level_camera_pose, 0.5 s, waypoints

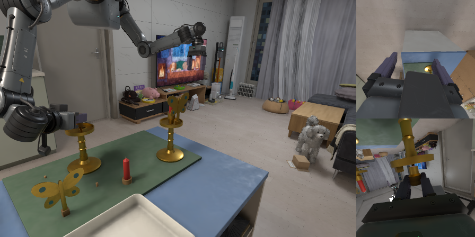R -328 247 648, 11 26 96, -99 0 12, 29. L 107 124 1195, -2 98 -17, 64 -12 -76, 94. Base. Camera 456, 2 34 94, 100 -5 0
R418562412511526596401500512029 L527531549498598483564488424094 B500500500

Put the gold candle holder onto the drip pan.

R418564412511526596401500511000
